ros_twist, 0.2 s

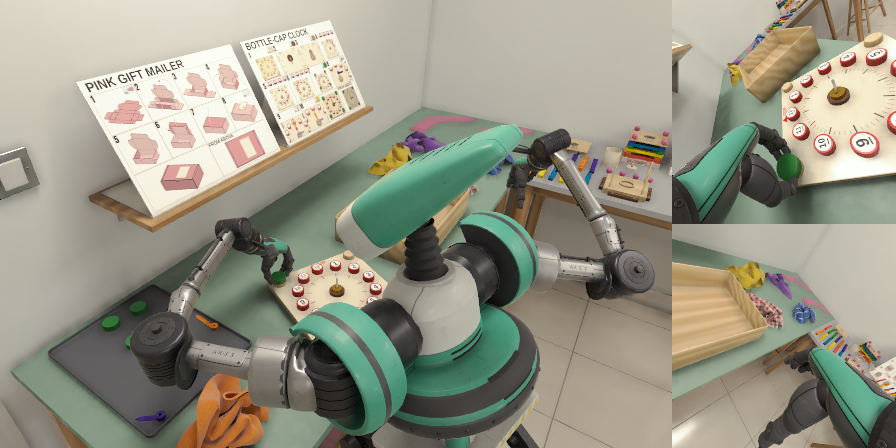R 223 -587 207, 1 2 -100, 65 -76 -1, 96, tips 15 -12 123, 21 106 124, 4 106 125, -13 107 122, -28 104 102. L 534 11 60, -1 -1 -100, -14 99 -1, 31, tips 15 -24 124, 24 -71 125, 6 -70 125, -10 -43 56, -22 -41 51. Base. Camera -239 528 824, 61 -57 -55, -68 -73 1

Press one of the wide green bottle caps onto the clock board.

right_twist: {linear: {x: 0.000, y: 0.000, z: 0.000}, angular: {x: 0.00, y: 0.00, z: 0.00}}
right_gripper: {position: 0.096}
right_thumb: {thumb_x: 0.000, thumb_y: 0.000, thumb_z: 0.000}
right_index: {index_x: 0.000, index_y: 0.000, index_z: 0.000}
right_middle: {middle_x: 0.000, middle_y: 0.000, middle_z: 0.000}
right_ring: {ring_x: 0.000, ring_y: 0.000, ring_z: 0.000}
right_little: {little_x: 0.000, little_y: 0.000, little_z: 0.000}
left_twist: {linear: {x: 0.001, y: 0.001, z: -0.024}, angular: {x: 0.00, y: 0.00, z: 0.00}}
left_gripper: {position: 0.016}
left_thumb: {thumb_x: 0.000, thumb_y: 0.000, thumb_z: 0.000}
left_index: {index_x: 0.000, index_y: 0.000, index_z: 0.000}
left_middle: {middle_x: 0.000, middle_y: 0.000, middle_z: 0.000}
left_ring: {ring_x: 0.000, ring_y: 0.000, ring_z: 0.000}
left_little: {little_x: 0.000, little_y: 0.000, little_z: 0.000}
cmd_vel: {linear: {x: 0.000, y: 0.000}, angular: {z: 0.00}}
